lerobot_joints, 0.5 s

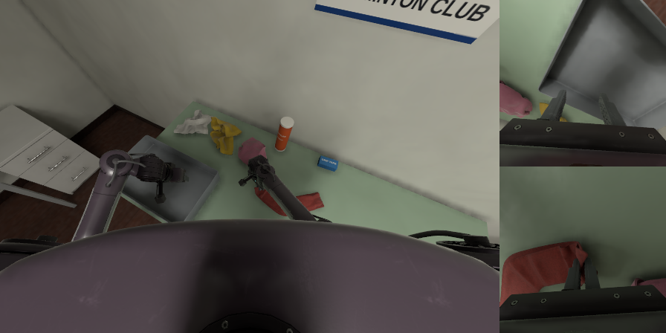R joints 11 -5 -28 60 3 -80 76, 428 -49 40, -11 -9 -99, 77 63 -14, 6. L joints -9 33 4 111 -84 -58 93, 398 299 210, 26 0 -97, 0 100 0, 55. Torso joints 941. Base. Head 0 62. Camera 120 3 853, 47 0 -88, 0 -100 0
{"right_j1.pos": 11.4, "right_j2.pos": -5.1, "right_j3.pos": -28.2, "right_j4.pos": 60.5, "right_j5.pos": 3.1, "right_j6.pos": -80.4, "right_j7.pos": 76.1, "right_grip.pos": 6, "left_j1.pos": -8.7, "left_j2.pos": 33.2, "left_j3.pos": 4.3, "left_j4.pos": 111.5, "left_j5.pos": -83.7, "left_j6.pos": -57.7, "left_j7.pos": 93.1, "left_grip.pos": 50, "t1.pos": 941.1, "forward.pos": 0.0, "left.pos": 0.0, "turn_left.pos": 0.0, "pan.pos": 0.0, "tilt.pos": 62.0}

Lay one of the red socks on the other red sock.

{"right_j1.pos": -3.7, "right_j2.pos": -1.4, "right_j3.pos": -20.3, "right_j4.pos": 80.1, "right_j5.pos": -3.8, "right_j6.pos": -68.0, "right_j7.pos": 70.2, "right_grip.pos": 6, "left_j1.pos": -8.6, "left_j2.pos": 33.2, "left_j3.pos": 4.3, "left_j4.pos": 111.4, "left_j5.pos": -83.7, "left_j6.pos": -57.7, "left_j7.pos": 93.1, "left_grip.pos": 50, "t1.pos": 941.1, "forward.pos": 0.0, "left.pos": 0.1, "turn_left.pos": 0.0, "pan.pos": 0.0, "tilt.pos": 62.0}
